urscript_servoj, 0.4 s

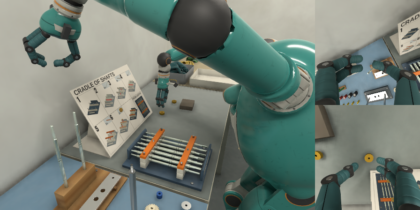R joints 97 58 -83 97 90 -77 -31, 511 -168 74, 1 0 -100, -2 100 0, 42, tips 0 -30 145, 12 29 147, -12 29 147. L joints 138 84 -101 79 -82 78 -99, 615 410 411, 51 10 -86, -43 -83 -35, 19, tips 0 18 129, 12 -17 131, -12 -17 130. Torso joints 440. Base. Camera 153 796 554, 34 -83 -43, -93 -38 1
servoj([1.7010, 1.0110, -1.4416, 1.6928, 1.5746, -1.3506, -0.5350]) # right
rq_move(171) # right
set_thumb([0.000, -0.030, 0.145]) # right
set_index([0.012, 0.029, 0.147]) # right
set_middle([-0.012, 0.029, 0.147]) # right
servoj([2.4126, 1.4639, -1.7574, 1.3733, -1.4346, 1.3560, -1.7351]) # left
rq_move(217) # left
set_thumb([0.000, 0.018, 0.129]) # left
set_index([0.012, -0.017, 0.131]) # left
set_middle([-0.012, -0.017, 0.130]) # left
set_torso([0.440])
set_base([0.000, 0.000, 0.0000])

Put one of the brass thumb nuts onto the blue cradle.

servoj([1.6789, 0.9932, -1.4495, 1.6795, 1.5519, -1.3311, -0.5309]) # right
rq_move(169) # right
set_thumb([0.000, -0.031, 0.145]) # right
set_middle([-0.012, 0.029, 0.146]) # right
set_thumb([0.000, 0.019, 0.129]) # left
set_index([0.012, -0.018, 0.131]) # left
set_base([0.000, 0.000, 0.0002])
